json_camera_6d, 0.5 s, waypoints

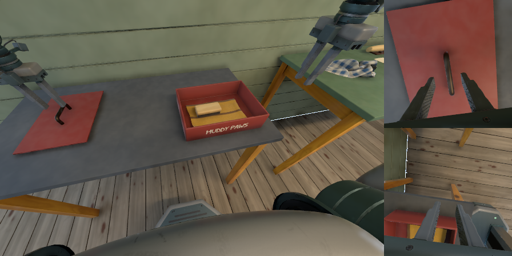R 414 -183 472, 0 62 79, 22 77 -60, 34. L -599 -101 552, 0 62 79, 98 -17 13, 56. Base. Camera 460, 0 -62 -79
{"right": {"position": [0.414, -0.183, 0.472], "rotation": [0.975, -0.174, 0.135, 0.220, 0.768, -0.601], "gripper": 0.034}, "left": {"position": [-0.599, -0.101, 0.552], "rotation": [-0.216, -0.767, 0.604, 0.976, -0.169, 0.135], "gripper": 0.056}, "base": [0.000, 0.000, 0.000]}

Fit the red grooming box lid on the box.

{"right": {"position": [0.414, -0.184, 0.472], "rotation": [0.975, -0.175, 0.135, 0.221, 0.769, -0.600], "gripper": 0.034}, "left": {"position": [-0.598, -0.072, 0.590], "rotation": [-0.216, -0.767, 0.604, 0.976, -0.167, 0.136], "gripper": 0.056}, "base": [0.000, 0.000, 0.000]}
